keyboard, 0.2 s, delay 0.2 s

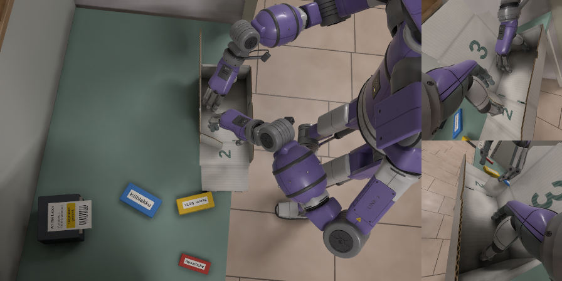R 109 1338 639, -7 100 2, -50 -2 -87, 89, tips 14 -6 124, 21 98 126, 5 97 125, -13 99 122. L 122 1263 487, -19 98 -4, 72 12 -69, 57, tips 16 -5 124, 21 -75 126, 2 -78 125, -12 -82 121. Base. Camera 1354, 5 94 34, 100 -6 0

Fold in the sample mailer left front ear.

R> thumb 1 0 0 middle 0 1 0 L> d10 r4 s15 i2 q12 l1 z39 thumb 0 5 -1 index 0 -10 -1 middle 1 -12 1 ring 0 -9 0
